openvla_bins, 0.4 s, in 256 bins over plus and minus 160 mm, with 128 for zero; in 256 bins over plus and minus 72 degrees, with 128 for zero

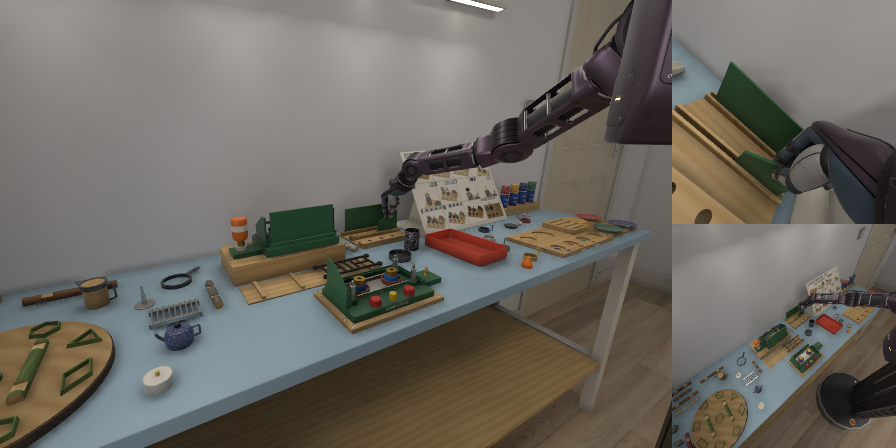R 177 -27 1086, 1 96 29, -50 -24 83, 0, tips 13 34 104, 21 43 106, 5 44 105, -8 33 49, -18 33 44. Base. Camera 355, -1 -96 -29

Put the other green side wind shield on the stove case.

127 110 109 129 121 126 0 128 128 128 128 128 128 128 128 128 128 129 127 128 129 128 128 128 128
